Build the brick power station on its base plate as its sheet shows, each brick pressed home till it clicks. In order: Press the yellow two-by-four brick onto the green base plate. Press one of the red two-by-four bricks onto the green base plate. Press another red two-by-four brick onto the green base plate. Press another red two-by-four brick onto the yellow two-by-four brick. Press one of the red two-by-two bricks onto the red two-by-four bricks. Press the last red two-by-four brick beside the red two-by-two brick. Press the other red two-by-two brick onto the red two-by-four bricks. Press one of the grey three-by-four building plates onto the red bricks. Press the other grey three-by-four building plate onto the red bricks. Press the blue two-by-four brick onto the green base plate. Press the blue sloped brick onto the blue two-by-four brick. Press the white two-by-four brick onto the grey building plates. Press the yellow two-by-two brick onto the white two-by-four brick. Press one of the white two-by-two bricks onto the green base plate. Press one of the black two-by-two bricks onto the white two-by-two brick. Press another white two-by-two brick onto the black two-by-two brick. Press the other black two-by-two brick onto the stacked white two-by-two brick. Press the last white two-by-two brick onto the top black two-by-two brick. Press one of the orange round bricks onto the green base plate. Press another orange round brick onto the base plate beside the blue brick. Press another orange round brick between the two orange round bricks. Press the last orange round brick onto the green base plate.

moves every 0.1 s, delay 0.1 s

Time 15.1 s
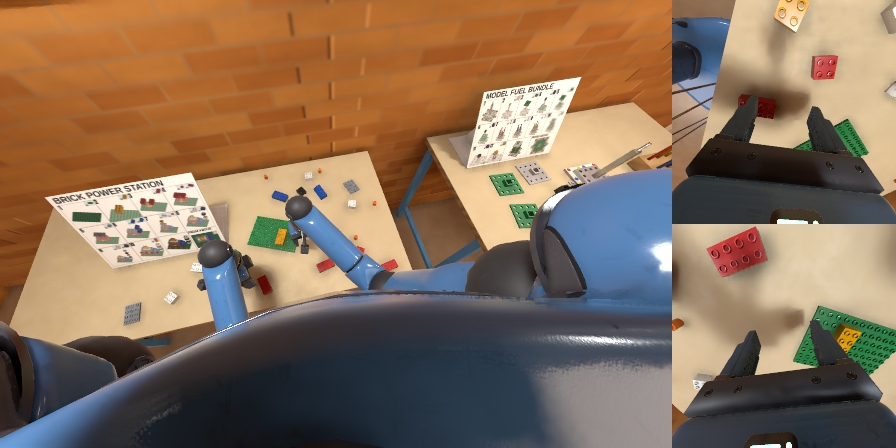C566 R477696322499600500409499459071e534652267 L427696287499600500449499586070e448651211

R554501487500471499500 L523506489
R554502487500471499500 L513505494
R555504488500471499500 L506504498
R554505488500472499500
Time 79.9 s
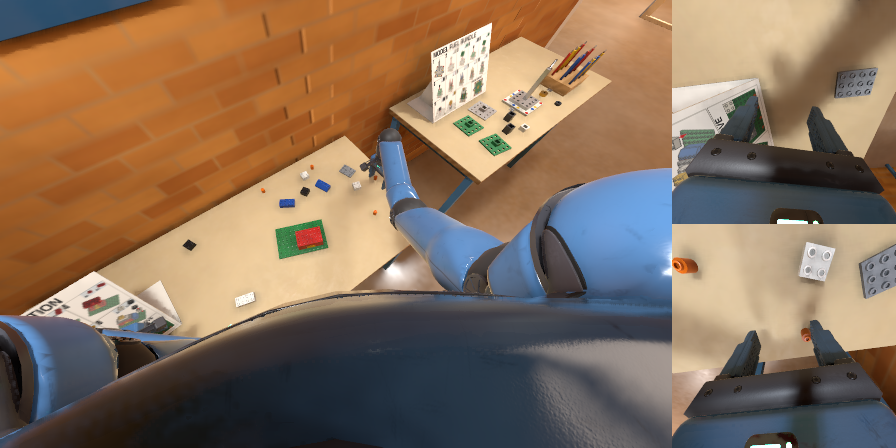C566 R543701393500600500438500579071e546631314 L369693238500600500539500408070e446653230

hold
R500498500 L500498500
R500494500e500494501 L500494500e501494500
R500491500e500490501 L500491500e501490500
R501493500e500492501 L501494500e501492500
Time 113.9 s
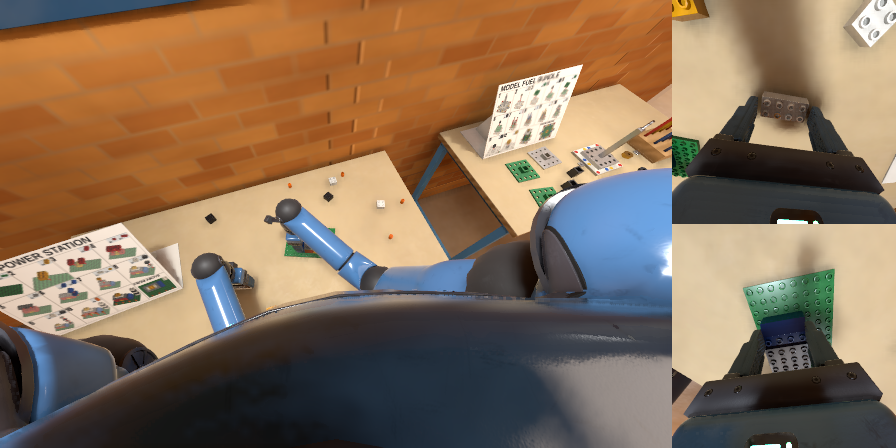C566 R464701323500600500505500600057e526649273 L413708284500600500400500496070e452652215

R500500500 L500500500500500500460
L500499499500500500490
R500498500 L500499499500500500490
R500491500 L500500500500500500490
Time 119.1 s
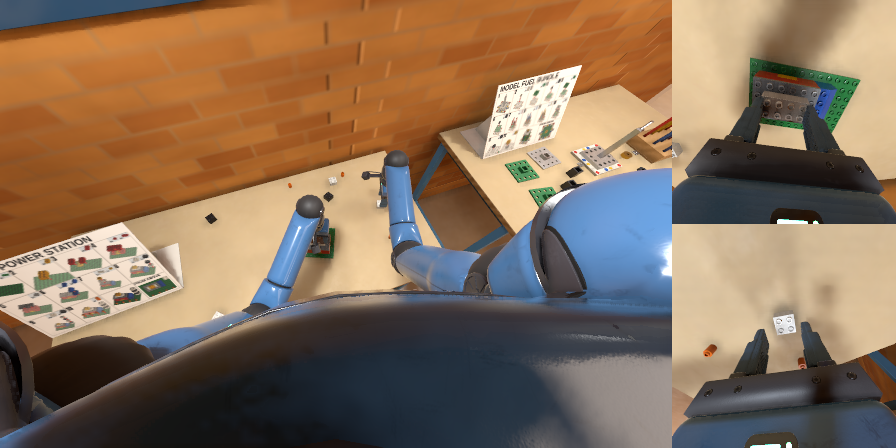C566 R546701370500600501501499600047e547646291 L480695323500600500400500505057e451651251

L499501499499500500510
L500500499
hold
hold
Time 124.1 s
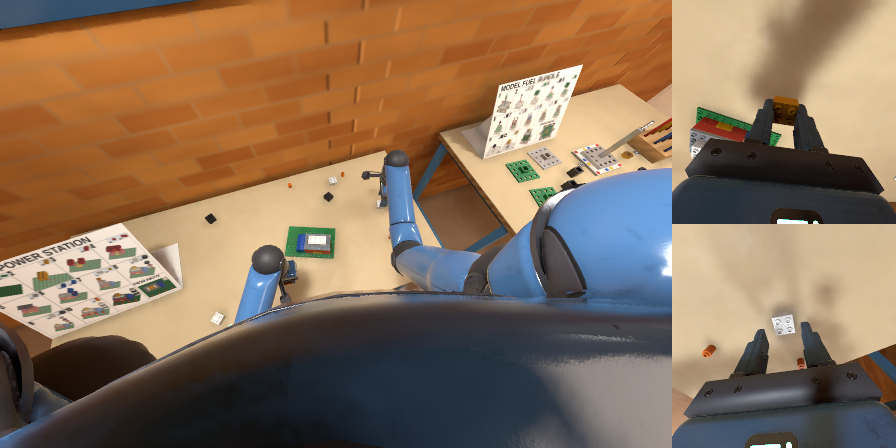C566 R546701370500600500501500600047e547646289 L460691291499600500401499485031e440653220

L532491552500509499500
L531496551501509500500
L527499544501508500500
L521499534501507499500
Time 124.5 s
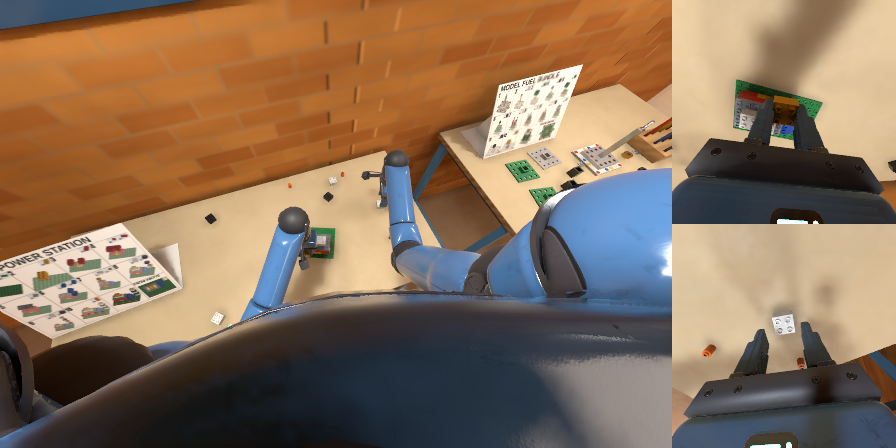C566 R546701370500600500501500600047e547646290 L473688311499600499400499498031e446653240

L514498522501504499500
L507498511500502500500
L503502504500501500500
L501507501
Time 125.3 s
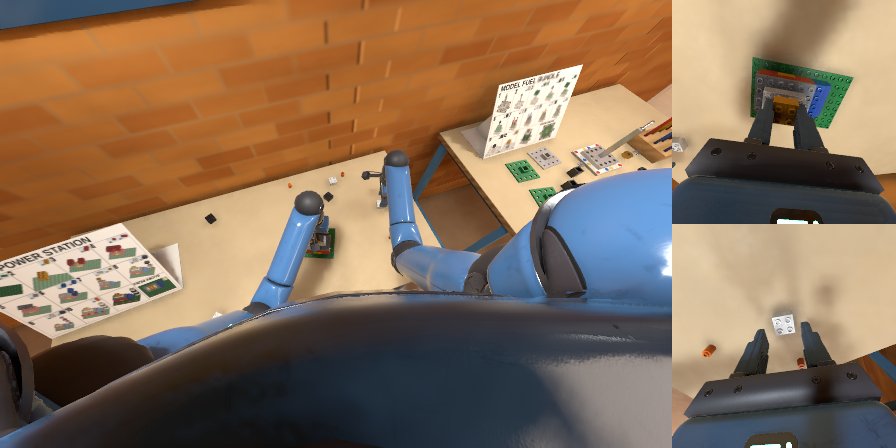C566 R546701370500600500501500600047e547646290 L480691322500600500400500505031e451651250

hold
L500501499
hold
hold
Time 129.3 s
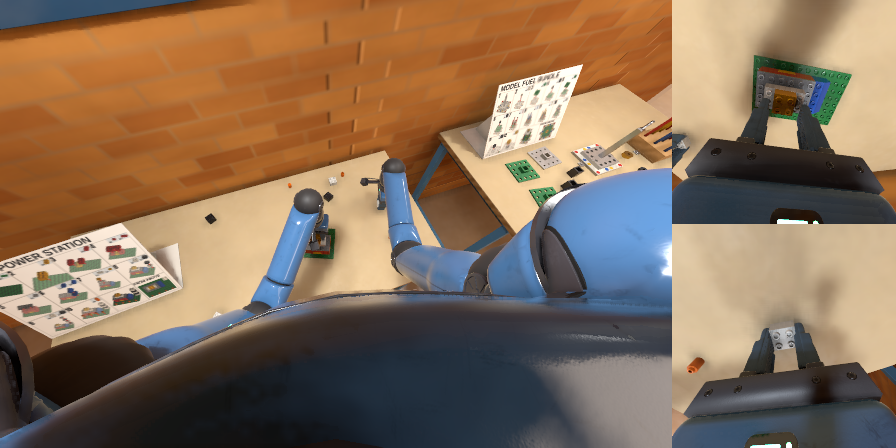C566 R545710370500600500500500600030e547646290 L479687323500600500400500505041e451651251

R491481495 L463496507500493500500
R481480489 L449496510500490500500
R466479480500501500500 L443498511500488500500
R454478473 L442501511500488501500
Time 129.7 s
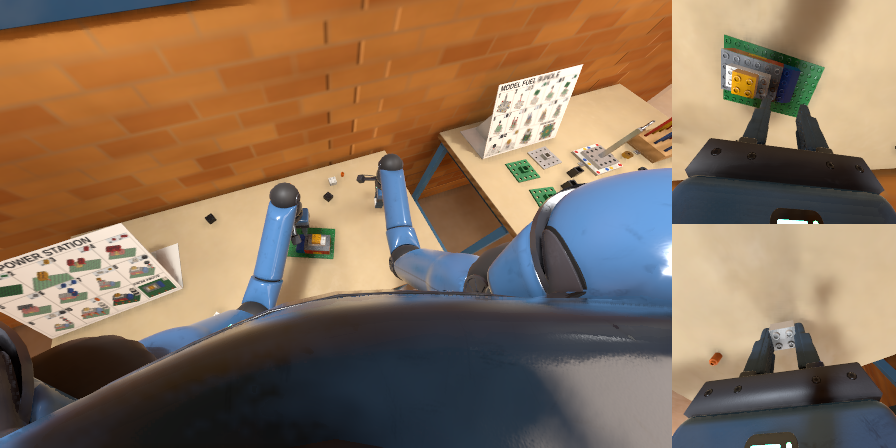C566 R537701365500600501501499600030e545648285 L458686327501600500400501490038e446651251

R449478470 L443502511500488501500
R448478470499501500500 L443503511500488501500
R448479471 L443503512500488501500
R448480471 L443504512500489501500
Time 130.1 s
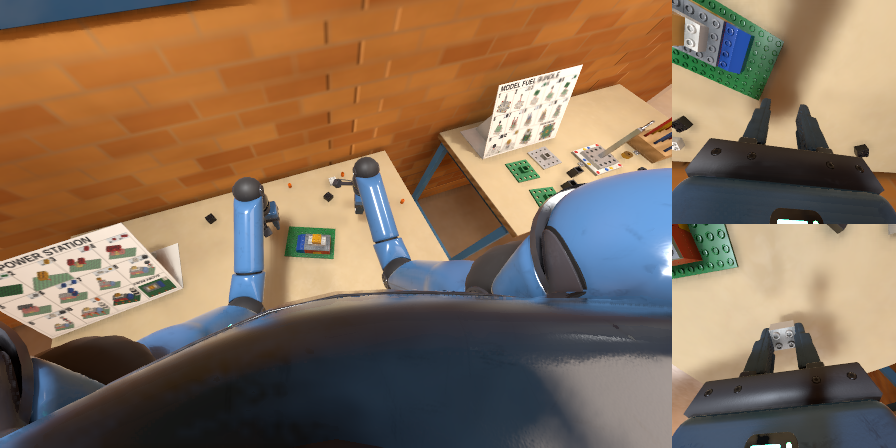C566 R514691352501600501502499600030e540650278 L433687332501600500404500472038e440650256

R447481471 L443505512500489501500
R447484470499501500500 L443506512500488500500
R447490470 L442507512501488500500
R448496471500501501500 L442508512501488501500
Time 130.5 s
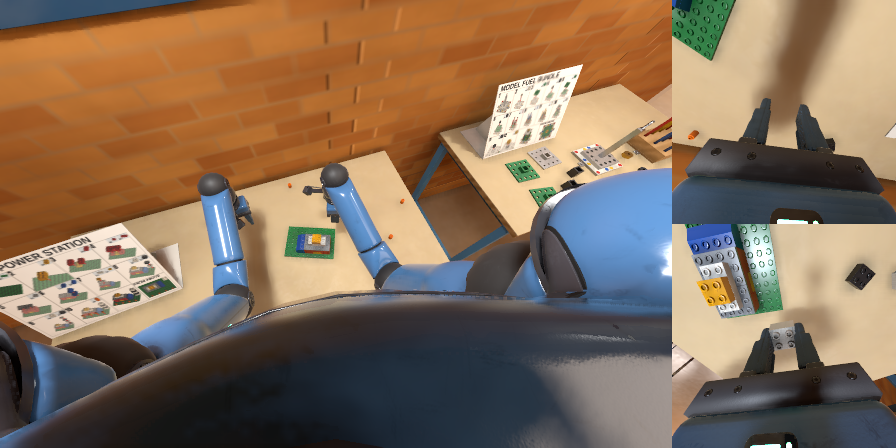C566 R494684340501600500503500600030e535650276 L411689336501600500409501458038e434648261

R448498471 L443509512500488501500
R447499470499501501500 L443509512500488501500
R447501470 L442509512500489501500
R449506471 L444510511500489501500
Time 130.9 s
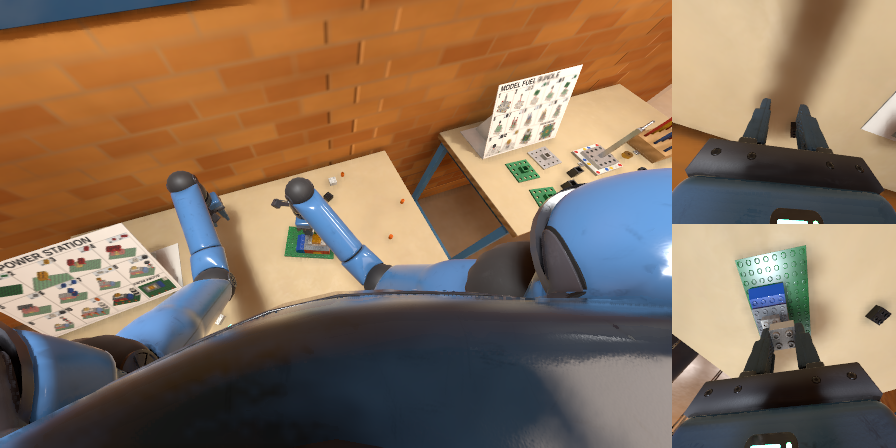C566 R468684325500600500504500600030e525648274 L382694342501600499420500441038e420640272

R456521475500501500500 L452509510501490501500
R465535480 L463508508501492501500
R477538488 L476507505500495501500
R488534493 L487506503500497501500
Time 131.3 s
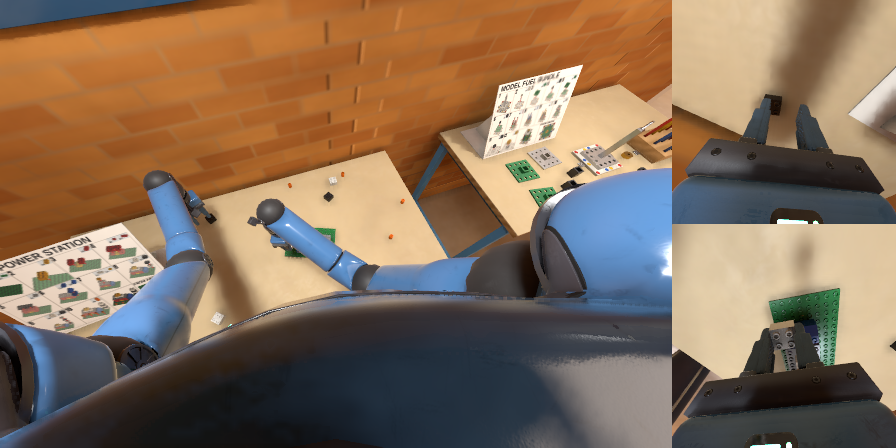C566 R454694317501600500505500600030e520647273 L367698345501600500427500432038e412633278

R495527497 L495503502
R499519499
R500513500500500501500
R500509500 L500500500
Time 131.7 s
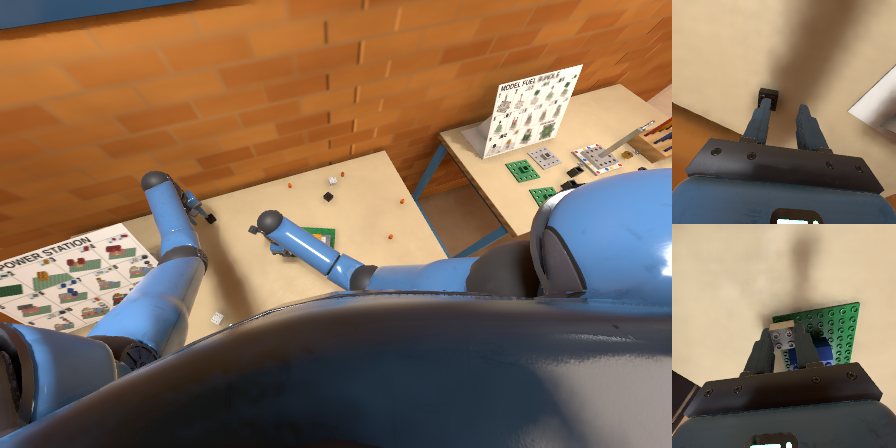C566 R452705315501600500505500600030e519647273 L364699345500600500428500430038e409631280

R500506500
R500503500
R500501500
R500501500
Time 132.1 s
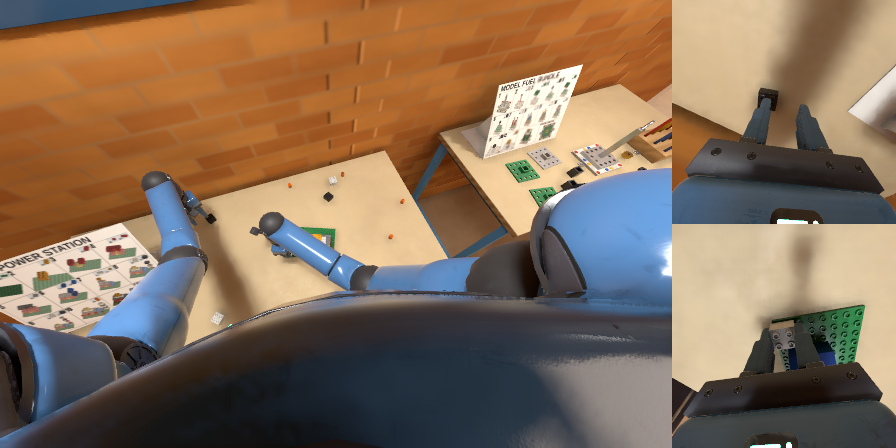C566 R452707316500600500505500600030e519647273 L364699345500600500428500430038e409631280

hold
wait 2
R500501500
R500502500
R500502500500501500500
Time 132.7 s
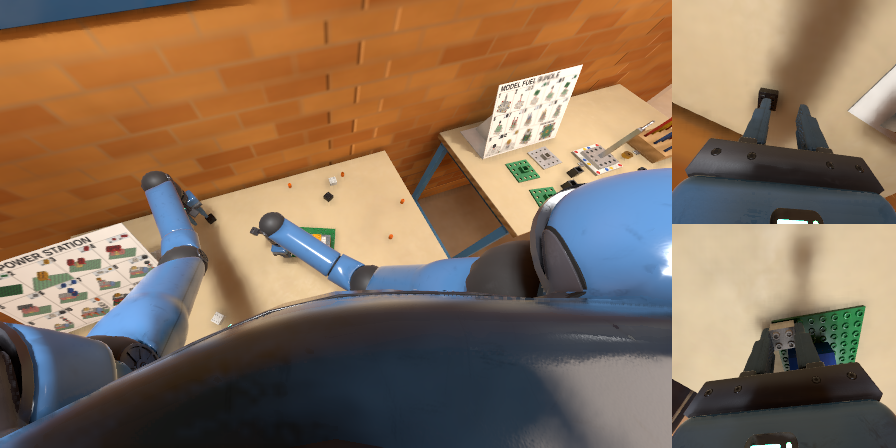C566 R452708316500600500505500600030e519647273 L364699345500600500428500430038e409631280

R501502500
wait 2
R501502500
R501503499
R501506499
R501509499
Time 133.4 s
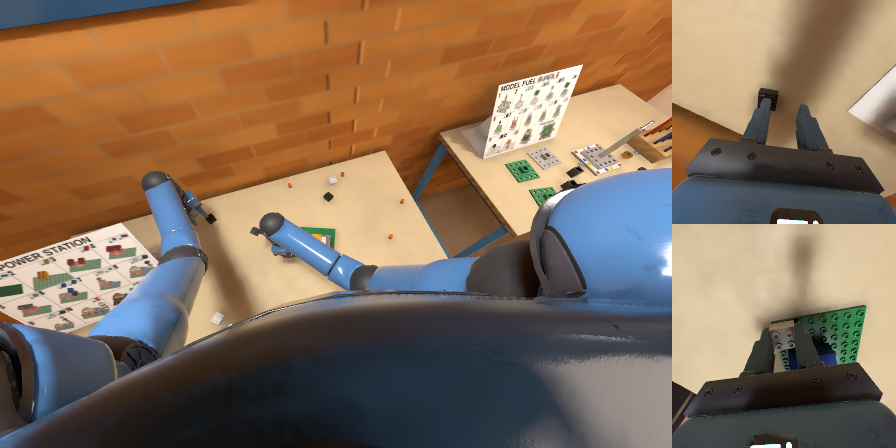C566 R452708316500600500506500600030e519647273 L364699345500600500428500430038e409631280

R501511500
R501513500
hold
hold
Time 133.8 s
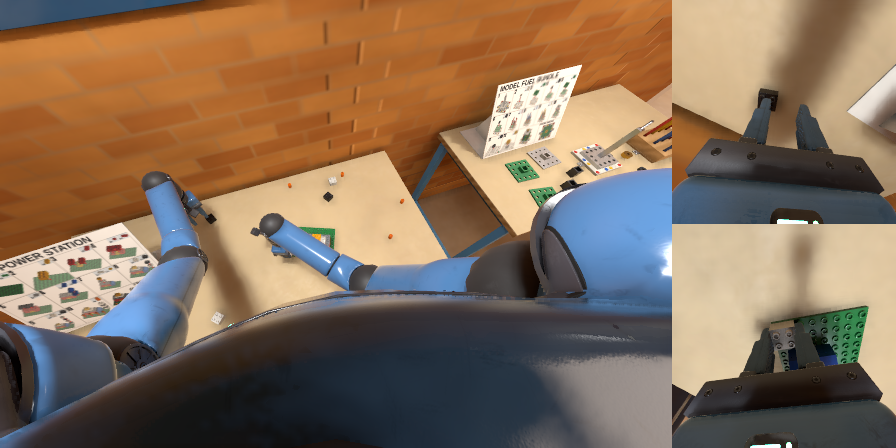C566 R451710316500600500506500600030e519647274 L364699346500600500428500430038e409631280

R501505500
R501501500500500500510
R501500500
hold
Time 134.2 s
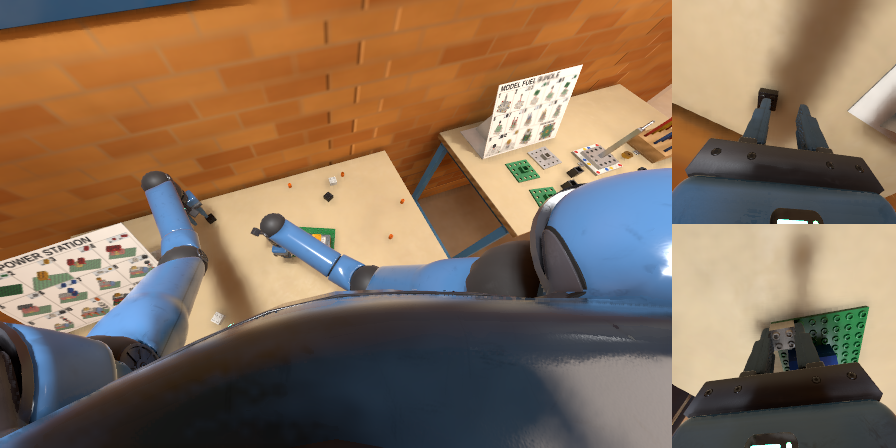C566 R452709316500600500506500600034e520647273 L364699345500600500428500430038e409631280

hold
R500498499 L501499501
R500491499 L504501508
R500483500 L507502515
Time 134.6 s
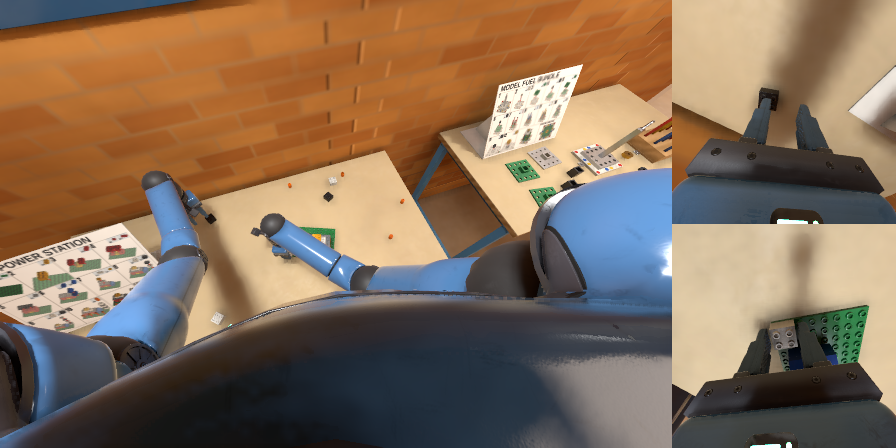C566 R452709316500600500506500600040e519647273 L364699346500600500428500430038e409631280

R500475500 L507504514
R501469501 L504505510
R508469506 L502504504
R517471512 L500502501
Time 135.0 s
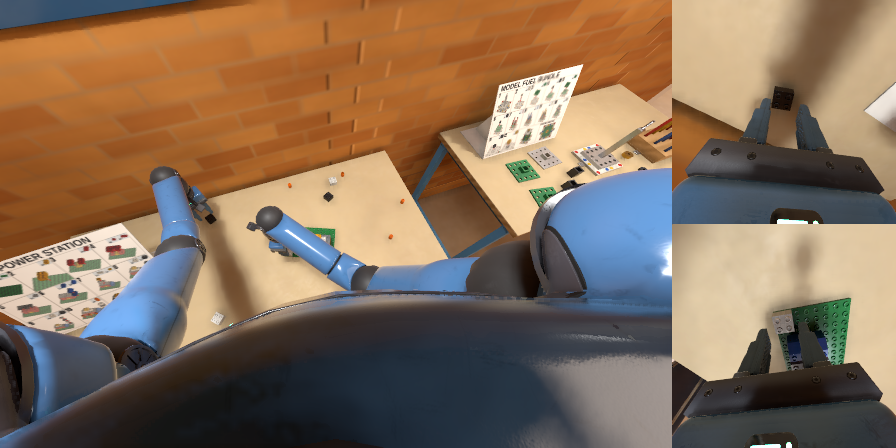C566 R452697316499600500505500600040e519647272 L367701351500600500428500431038e409627285

R530471522
R541472532
R547482536
R548493536 L501500500
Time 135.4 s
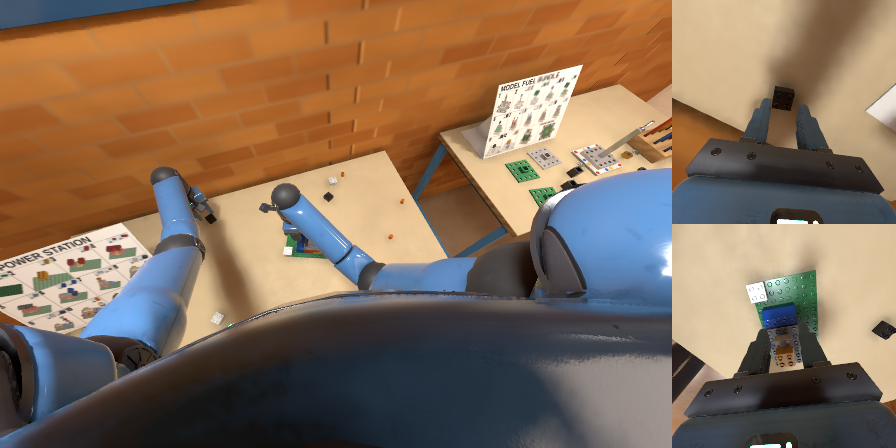C566 R467685327499600500506500600040e524648275 L367702352500600500428500430038e408626285

R547499536
R547502536
R547512536
R546523535
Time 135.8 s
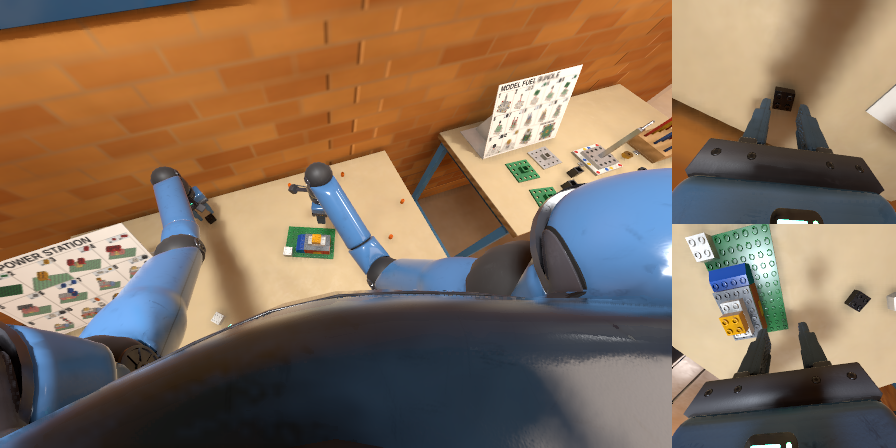C566 R488685343499600500506500600040e530648279 L367702351500600500428500430038e408626285

R540528531
R531528524
R520521515
R511514508
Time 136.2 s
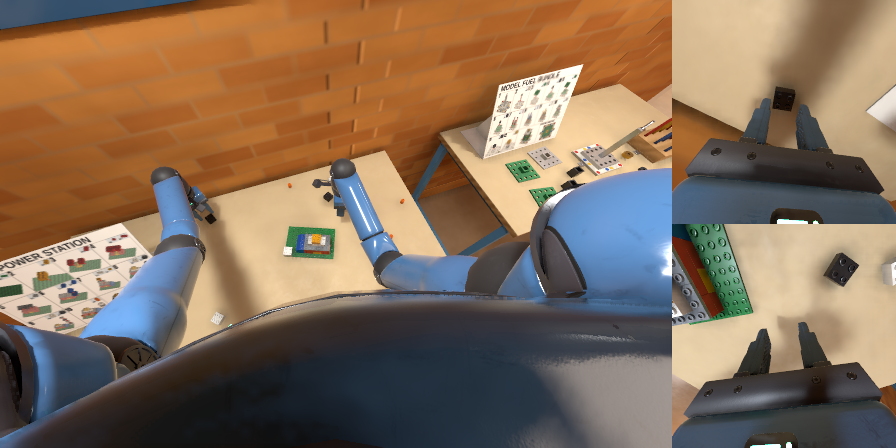C566 R503696355499600499506501600040e535648283 L367702351500600500428500430038e408626285

R505507504
hold
R500500500
hold
L500501500
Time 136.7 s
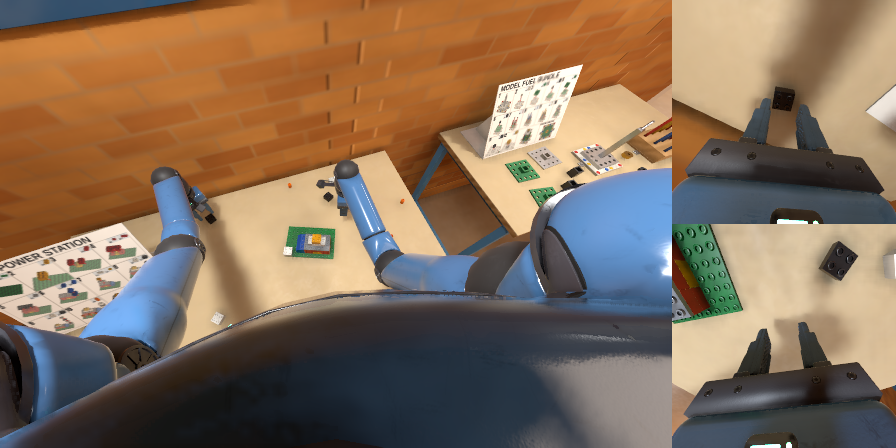C566 R505699357500600500506500600040e536648283 L367702351500600500428500430038e408626285

L500506500
L501511500500501500500
L501512500
L500510500
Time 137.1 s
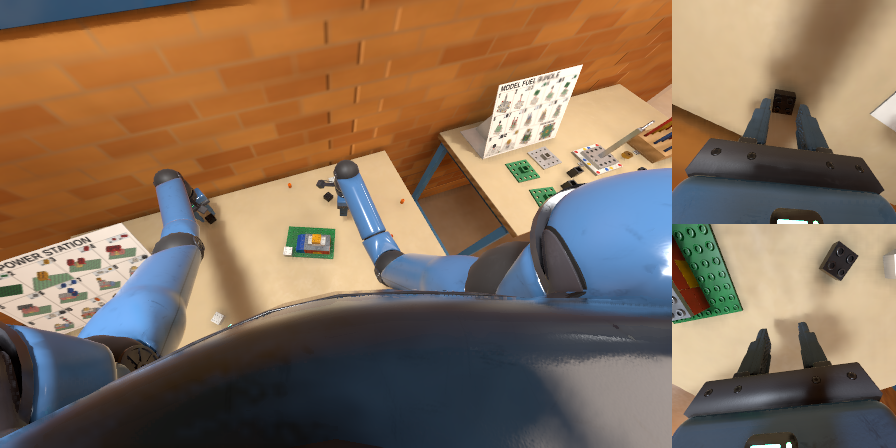C566 R505699357500600500506500600040e536648283 L367706351500600500428500431038e408625287

L500506500
L500503500500500500463
L500501500
hold
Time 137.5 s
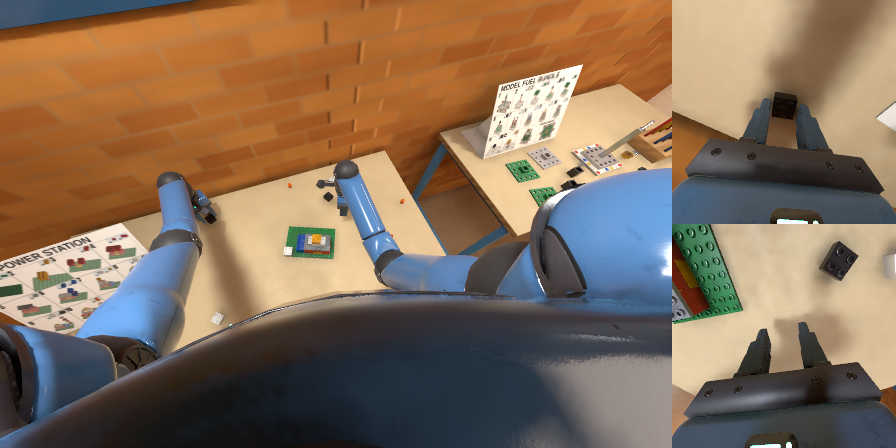C566 R505699357500600500506500600040e536648283 L367708352500600500428500431037e407624287

hold
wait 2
L500499500
L500493500
L502485499
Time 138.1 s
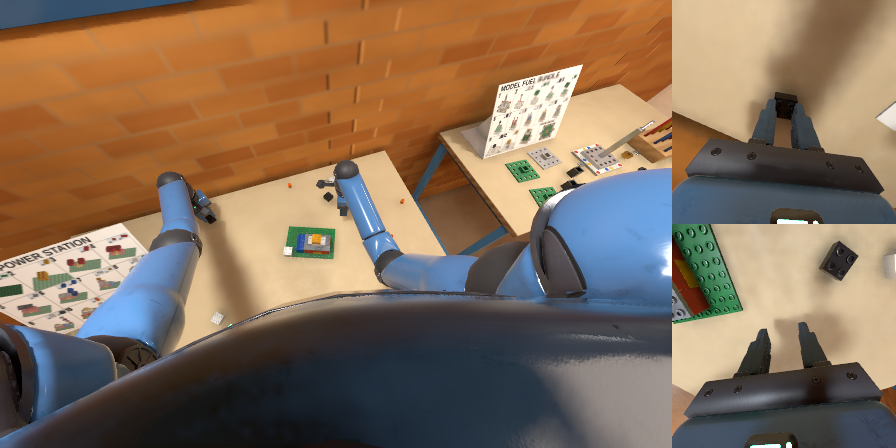C566 R505699357500600500506500600040e536648283 L367707352500600500428500431025e407624287

L509481496500498500500
L519481492500495500500
L535485485500491500500
L548489479500488500500
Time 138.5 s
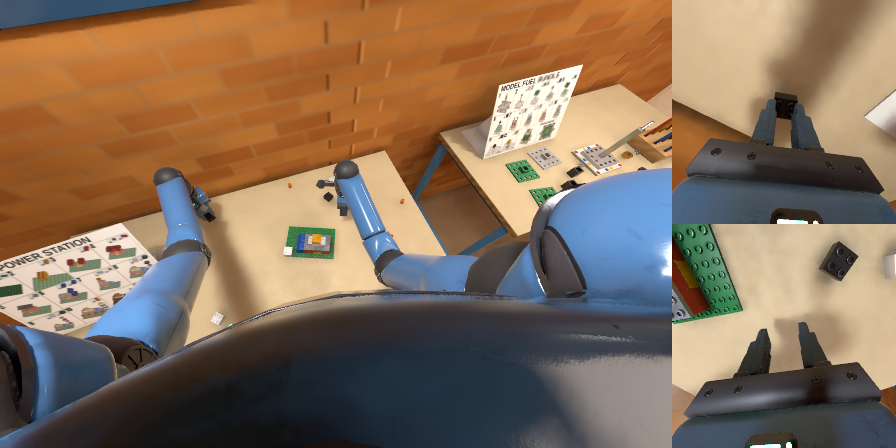C566 R505699357500600500506500600040e536648283 L373699349500600500431500427025e416634279

L553491477500486499500
L554493477500486499500
L555495476499486499500
L554496476499486499500
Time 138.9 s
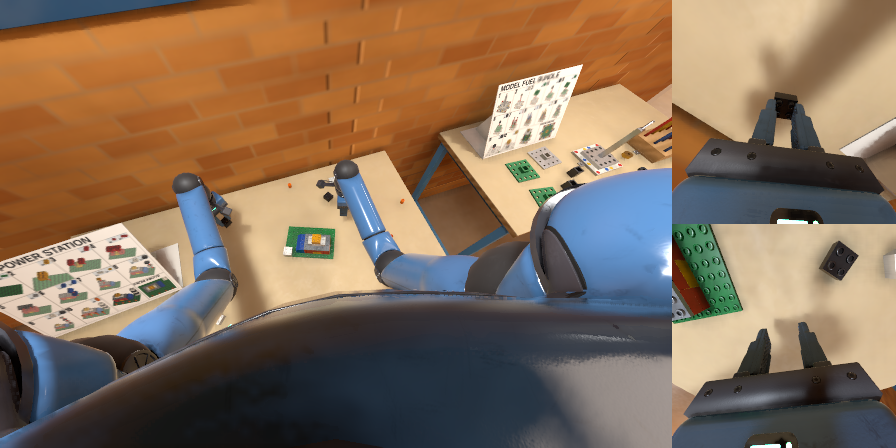C566 R505699357500600500506500600040e536648283 L396695339499600501448500415025e429646264

L554497477499486499500
L555498477500486500500
L554499477500486500500
L554501477500486499500
